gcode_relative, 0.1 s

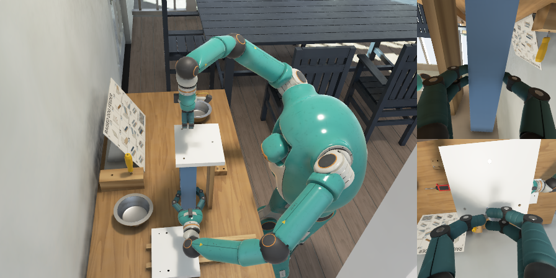R 491 -16 443, 0 -1 -100, 6 100 -1, 0, tips 0 -9 129, 12 8 131, -12 5 129. L 498 84 172, -2 -100 1, 100 -2 -2, 53, tips 0 34 145, 12 -35 146, -12 -36 146. Base. Camera 576 954 1283, -12 -72 -68, -99 13 4

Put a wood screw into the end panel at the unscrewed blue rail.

T1 G91 G1 X7.0 Y19.1 Z1.4 A0.2 B0.1 C-2.9 S0.0
T2 G91 G1 X0.0 Y0.0 Z0.0 A0.0 B0.0 C0.0 S37.9
